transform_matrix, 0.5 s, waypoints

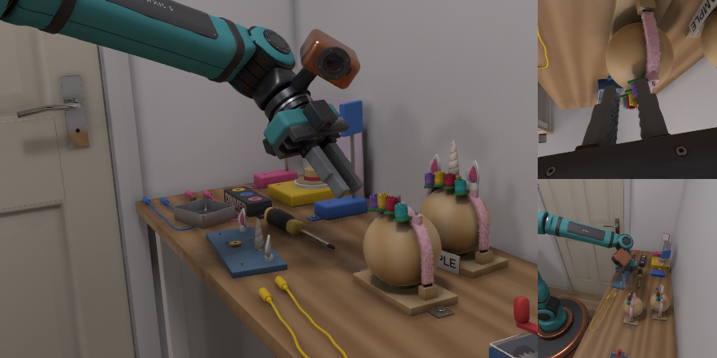R 629 -17 140, 17 -67 -72, 96 27 -2, 19. Base. Camera 130 -716 352, 47 85 -23, 87 -49 -6
matrix: -0.211 0.962 0.174 0.629 0.693 0.273 -0.667 -0.017 -0.689 -0.021 -0.724 0.140; gripper: 0.019
base: 0.000 0.000 0.000

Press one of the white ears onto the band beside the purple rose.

matrix: -0.595 0.616 0.516 0.571 0.463 0.788 -0.406 0.111 -0.656 -0.002 -0.755 0.072
